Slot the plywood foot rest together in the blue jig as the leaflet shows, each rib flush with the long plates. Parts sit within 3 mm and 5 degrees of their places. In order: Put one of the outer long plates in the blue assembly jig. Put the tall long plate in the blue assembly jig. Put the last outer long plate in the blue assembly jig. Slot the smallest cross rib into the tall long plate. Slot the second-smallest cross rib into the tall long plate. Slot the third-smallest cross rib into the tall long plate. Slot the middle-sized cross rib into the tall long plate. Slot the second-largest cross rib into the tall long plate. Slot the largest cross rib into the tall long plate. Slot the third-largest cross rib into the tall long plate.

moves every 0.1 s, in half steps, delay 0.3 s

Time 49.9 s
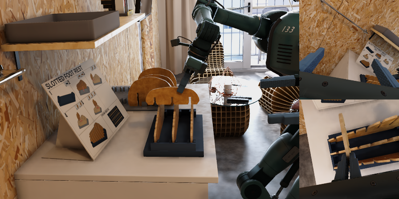C518 R519588542456590506513500599005e551528613 L558562437401507515512465593110e643616467

R500528490
hold
hold
hold
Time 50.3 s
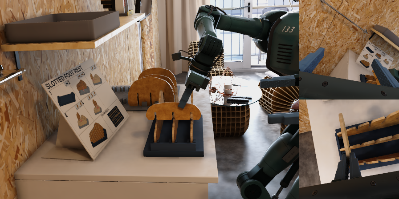C518 R519598532456590505512501599005e551534603 L558562437401507515512465593110e643616467

R498500500
hold
R500512500
R499534502500500498500
R499548502
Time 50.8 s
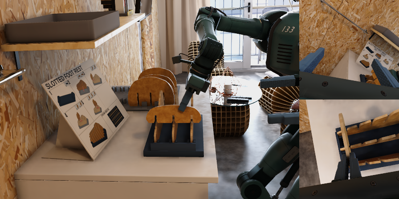C518 R519599532456590505512501599005e551535603 L558562437401507515512465593110e643616467

R498546500
R500534500
R500528500
R500520500
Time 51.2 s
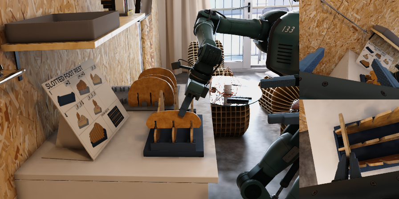C518 R519605532457590504512501599005e550538603 L558562437401507515512465593110e643616467

R500518502
R500522500
R500530500
R500534500
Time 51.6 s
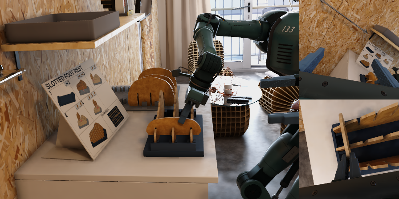C518 R519610532456590504512501599005e550541602 L558562437401507515512465593110e643616467

R500532502
R500524502
hold
hold
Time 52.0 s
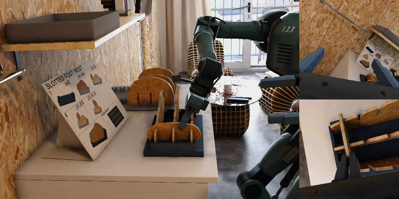C518 R519616532457590504512501599005e550545601 L558562437401507515512465593110e643616467

hold
R500508500501500498513
hold
R500502500
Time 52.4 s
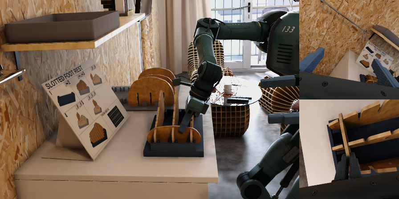C518 R519618532456590504512501599005e550545601 L559562437401507515512465593110e643616467

hold
R500486502
R499466504
R498452511
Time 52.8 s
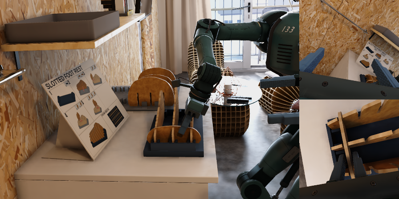C518 R519619532457590505512501599018e550546601 L558562437401507515512465593110e643616467

R500450518
R501450537
R502448559
R503450582500500498500
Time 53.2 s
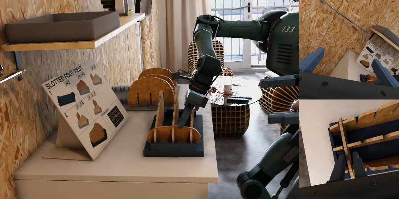C518 R519611534457590505512501599018e550542603 L558562437401507515512465593110e643616467

R503456596e499458599
R503460604499500496500e505462606
R503462606
R501464607
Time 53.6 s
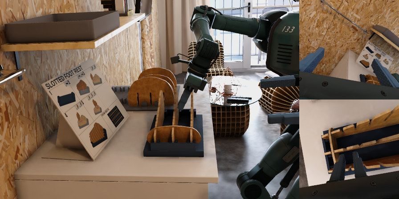C518 R519601548458590504512501599018e548535616 L558562437401507515512465593110e643616467

R501466607501500498500
R499472607501500496500
R496482610
R494492611501500498500
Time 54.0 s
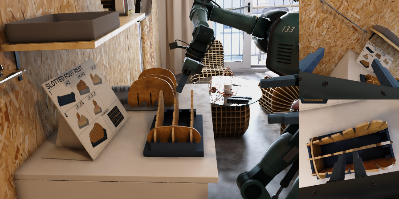C518 R520592570459591503512502599018e551528639 L558562437401507515512465593110e643616467

R492500609501500498500e550508595
R490508610501502496500
R488512610
R486512611501500498500
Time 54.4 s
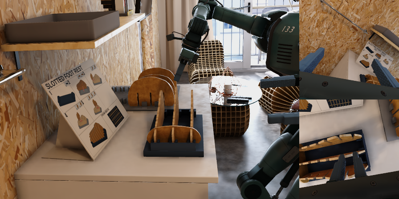C518 R519589594460592504511501599018e558528662 L558562437401507515512465593110e643616467

R486514611501500498500
R486516611e562528561
R484518611501500498500e560526553
R483518607e556528544
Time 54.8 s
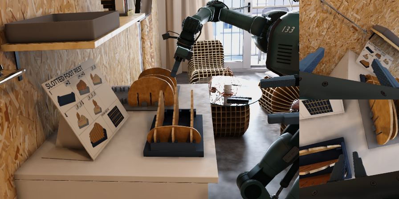C518 R516591621462593504512501599018e574535683 L558562437401507515512465593110e643616467

R481522610501502498500e550528535
R478526604500502498500e542526527
R472536595500500498500
R467548576
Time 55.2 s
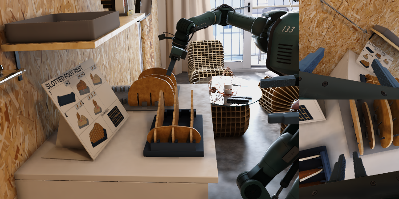C518 R512595641464593504512500599018e583539692 L558562437401507515512465593110e643616467

R463554550501500498500
R463552525500500498500
R465548510
R476534502
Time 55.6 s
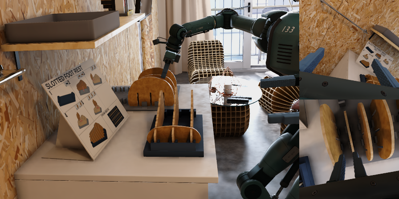C518 R506604660465594504512500599018e590544696 L558562437401507515512465593110e643616467

R489516498
hold
hold
R498510500
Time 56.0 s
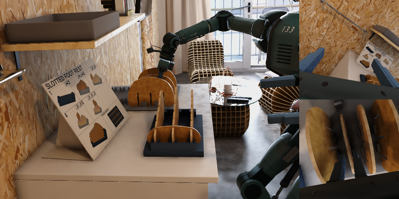C518 R500613662466594504512500599018e584546693 L558562437401507515512465593110e643616467

R496520501
R494528501
R490528502
R492518502
R496510499
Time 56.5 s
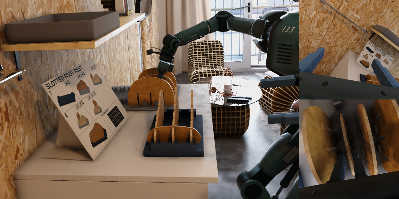C518 R499615662466594504512500599018e584547693 L558562437401507515512465593110e643616467

hold
hold
R500500500500500500482
hold
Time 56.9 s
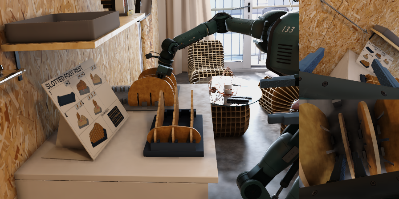C518 R498619662466594504512500599018e582548692 L558562437401507515512465593110e643616467

hold
hold
hold
hold
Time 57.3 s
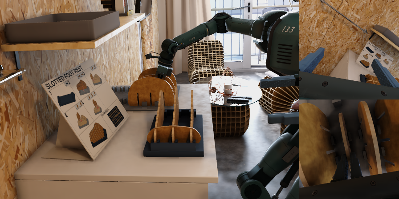C518 R498619662466594504512500599006e582548692 L558562437401507515512465593110e643616467

R500498500
R500484500
R500468500
R500448500e509482504
R502436500e511476503
R507424494500502502500
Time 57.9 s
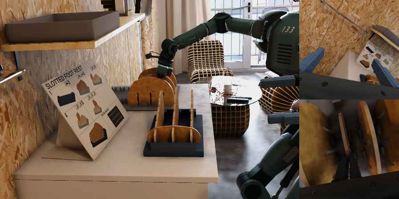C518 R498618662466594504512500599006e582548692 L558562437401507515512465593110e643616467

R516416488502504501500
R524408480504506501500
R530408470504506501500
R530412454505506503500
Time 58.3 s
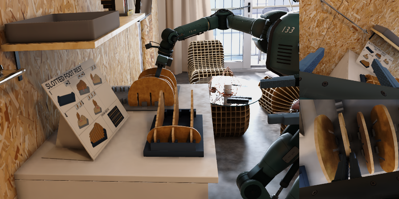C518 R499603662465594504513500599006e585543693 L558562437401507515512465593110e643616467

R530422439504506501500
R526438422502504500500e476462477
R521454408500502500500e468458469
R517470401e460460460
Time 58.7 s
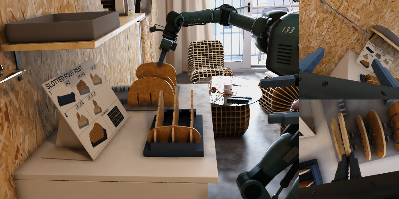C518 R504585655464593509517497599006e586539693 L558562437401507515512465593110e643616467

R514482396498500499500e456466455
R511490392496498499500e452470448
R511494392496496499500e451474442
R511496392e452474438
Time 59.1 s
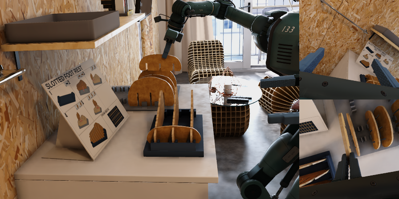C518 R510575637464593510519496598006e580531687 L558562437401507515512465593110e643616467

R509494393498498499500e452474429
R509494393498498499500e458474428
R511496394496498499500
R511504392
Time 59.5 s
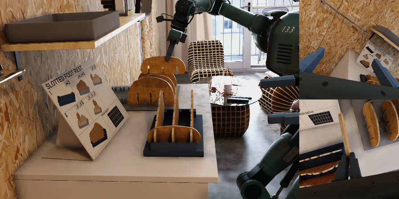C518 R512573614465593508517498598006e569524674 L558562437401507515512465593110e643616467

R511512394500496500500
R512522396500496500500
R513526400
R510528399500498500500
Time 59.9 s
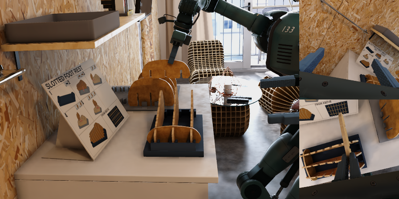C518 R515573591466594506516500599006e560520658 L558562437401507515512465593110e643616467

R508526397500496500500e481506406
R508524397498496500500e488508408
R509524401e493512411
R507530420498498500500e494520425
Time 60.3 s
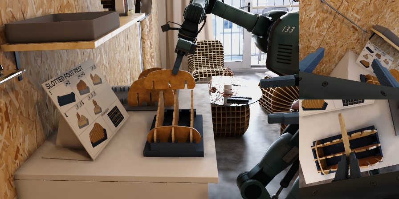C518 R517579566466594506514499599006e553521633 L558562437401507515512465593110e643616467

R504538441e497522445
R502544465498498500500
R501542479
R500526492
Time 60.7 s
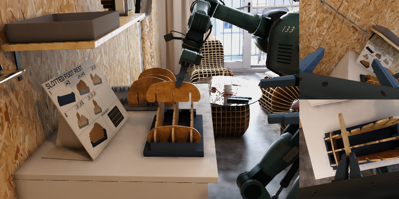C518 R519584548466594504512500599006e552523619 L558562437401507515512465593110e643616467

hold
hold
hold
R500500500
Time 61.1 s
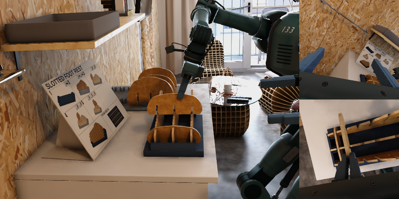C518 R519592543466594503512501599006e551528614 L558562437401507515512465593110e643616467

R500504500
R498520500
R498538500500502500500
R498550500
R500550498
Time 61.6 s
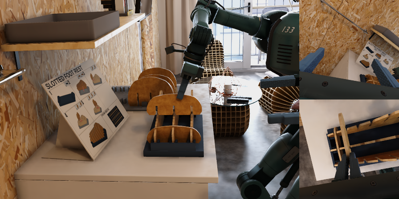C518 R519593543466594503512501599006e551528614 L558562437401507515512465593110e643616467

R502540500
R502532500
R500524500
R500520502
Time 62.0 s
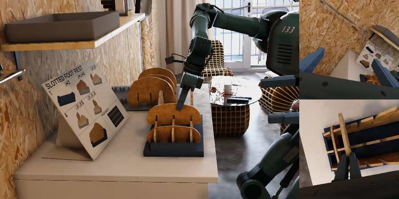C518 R519602543466594503513501599006e549532613 L559562437401507515512465593110e643616467

R500520502
R498522500
R498530500
R498538500
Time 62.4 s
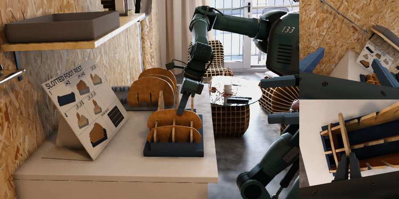C518 R519606543466594503512501599006e549535613 L558562437401507515512465593110e643616467

R499538502
R499532502
R498520500
hold
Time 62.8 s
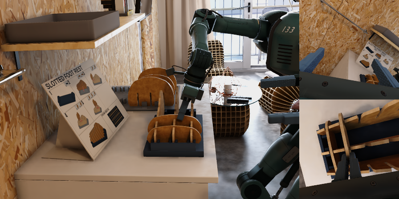C518 R519613543466594503512501599006e548538612 L559562437401507515512465593110e643616467

hold
R498508500500500500513
hold
hold
R500500500
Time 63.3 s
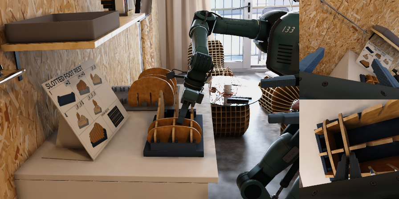C518 R519614543466594503513501599006e548539612 L559562437401507515512465593110e643616467

R502486501
R501466506
R501452512
R503450520
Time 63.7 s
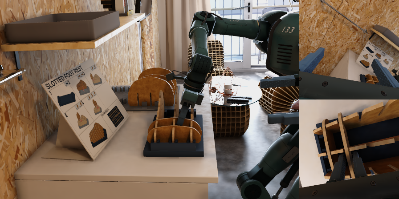C518 R518615543466594503513501599019e548540611 L558562437401507515512465593110e643616467

R503450536
R504448559500500502500
R505446579e510454576
R506450593502500501500
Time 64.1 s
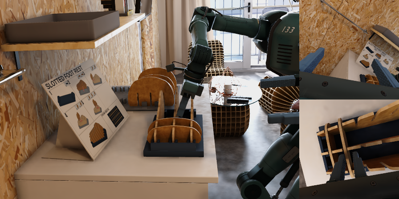C518 R519607545466594503512501599019e548535615 L558562437401507515512465593110e643616467

R506458601
R505468604502500501500
R501474605
R499480607
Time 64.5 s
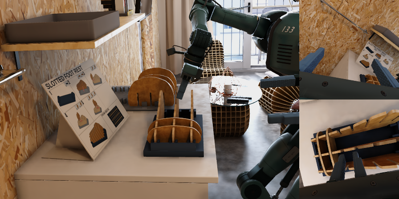C518 R520594564464593504512501599019e552524637 L558562437401507515512465593110e643616467

R497488608
R493496609500502502500e545506594
R492500609e551512591
R492502609502500501500e557518589
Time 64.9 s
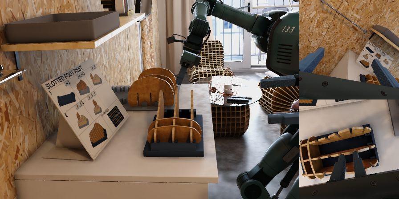C518 R520589584463593504512500599019e557523653 L558562437401507515512465593110e643616467

R492506611
R492506609500500502500
R492506609
R492506609
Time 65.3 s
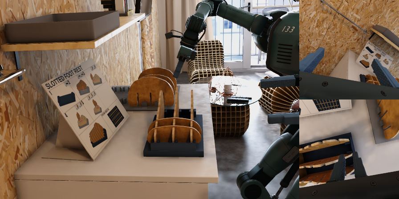C518 R519589607462592505512500599019e568526674 L558562437401507515512465593110e643616467

R490508610e569534555
R490508610502500501500e567532546
R490508610
R490508610
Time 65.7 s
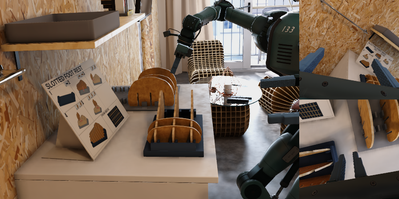C518 R517590631461592504512501599019e582534690 L558562437401507515512465593110e643616467

R489508608
R489508608
R490508610
R492506609
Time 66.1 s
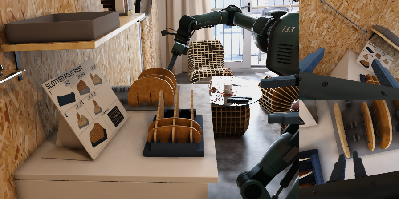C518 R514592655460592505512500599019e596542698 L558562437401507515512465593110e643616467

R492506609500500502500
R493508609
R496508610502500501500
R498506610
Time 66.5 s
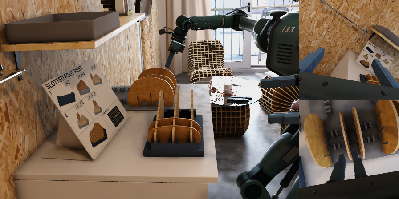C518 R512593681460591505512500599019e606549702 L558562437401507515512465593110e643616467

R497512608502500501500
R496522604501500504500
R495534588501500504500
R491542566501500506500
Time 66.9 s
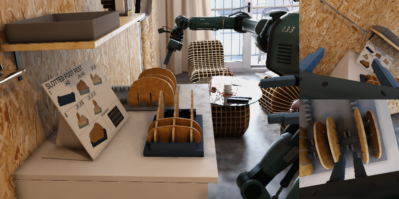C518 R511595705459591506512499599019e609551703 L558562437401507515512465593110e643616467

R490548544501500506500
R492548525499500506500
R495536512
R497518505
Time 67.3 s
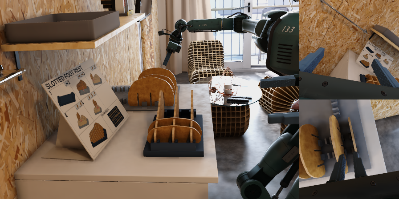C518 R510602721457590506512499599019e608551702 L558562437401507515512465593110e643616467

hold
R500500500
hold
R496508501
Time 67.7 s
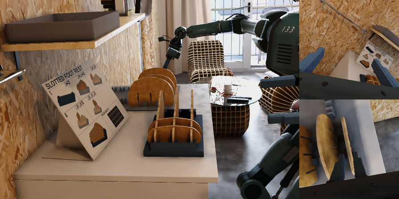C518 R509609724454589505512500599019e606552702 L558562437401507515512465593110e643616467

R490524500
R485532499
R484532500
R488524501
R494514501
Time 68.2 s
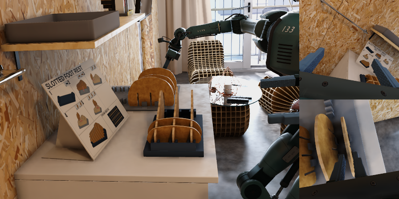C518 R507612724454589505512500599019e603552701 L558562437401507515512465593110e643616467

R499506502
hold
hold
R500498498500500502482
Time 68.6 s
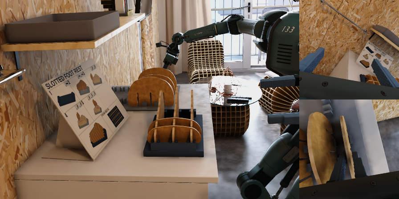C518 R505617725454589505512500599019e601552701 L558562437401507515512465593110e643616467

hold
R500500500500500500500
hold
R500498500
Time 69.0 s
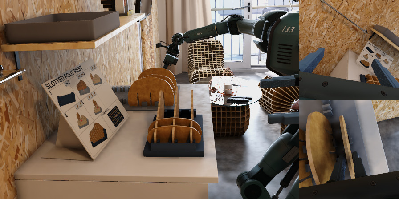C518 R505617725454589506512500599015e601552701 L558562437401507515512465593110e643616467

R500486500
R500468500
R500448500
R500434498
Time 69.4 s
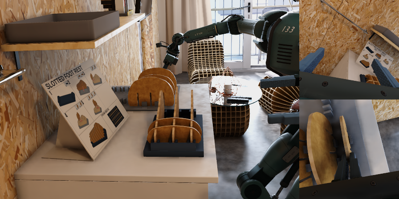C518 R505617725454588506512500599006e601552701 L558562437401507515512465593110e643616467

R504424491500502500500
R507416480502502501500
R513410468505504503500
R517410459507504502500
